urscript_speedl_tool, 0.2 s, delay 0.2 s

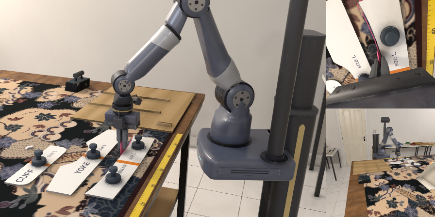R -115 580 1201, 0 100 0, 97 0 -25, 6. Base. Camera 614, 1 35 94, 100 -4 0

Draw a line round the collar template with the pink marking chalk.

speedl(in_tool([-0.052, -0.004, 0.000, 0.00, 0.00, 0.00]), a=5)
rq_move(243)
set_base([0.000, 0.000, 0.00])
